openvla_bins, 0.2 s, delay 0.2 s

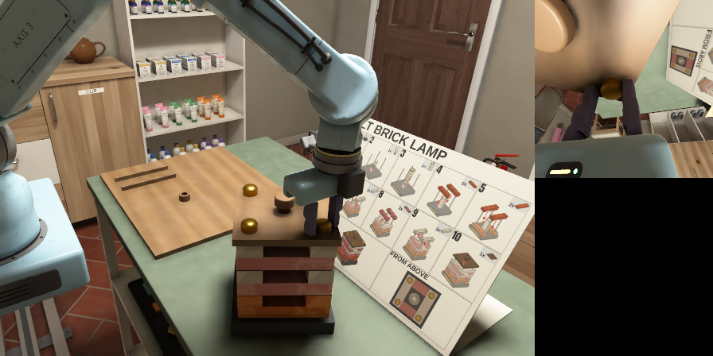R 95 62 620, -2 89 46, 84 -23 49, 33. Base. Camera 544, 2 -89 -46

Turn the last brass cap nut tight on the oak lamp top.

123 127 129 130 49 87 117 128 128 128
